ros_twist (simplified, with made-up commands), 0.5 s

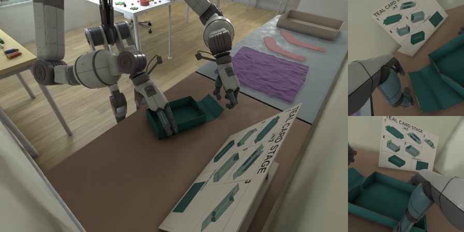R 679 -89 39, 14 22 -96, 97 -20 10, 119, tips 21 -23 146, 30 132 153, 5 129 154. L 738 175 38, 6 -2 -100, -99 16 -6, 26, tips 25 -26 134, 25 -90 136, 8 -54 93. Base. Camera 1136 -379 596, -57 41 -71, 57 82 2

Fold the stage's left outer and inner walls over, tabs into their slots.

right_twist: {linear: {x: 0.000, y: 0.000, z: 0.000}, angular: {x: 0.00, y: 0.00, z: 0.00}}
right_gripper: {position: 0.118}
right_thumb: {thumb_x: 0.000, thumb_y: 0.000, thumb_z: 0.000}
right_index: {index_x: 0.000, index_y: 0.000, index_z: 0.000}
right_middle: {middle_x: 0.000, middle_y: 0.000, middle_z: 0.000}
left_twist: {linear: {x: -0.012, y: -0.072, z: -0.066}, angular: {x: 0.00, y: 0.00, z: 0.00}}
left_gripper: {position: 0.026}
left_thumb: {thumb_x: 0.000, thumb_y: 0.000, thumb_z: 0.000}
left_index: {index_x: 0.000, index_y: 0.000, index_z: 0.000}
left_middle: {middle_x: 0.000, middle_y: 0.000, middle_z: 0.000}
cmd_vel: {linear: {x: 0.000, y: 0.000}, angular: {z: 0.000}}
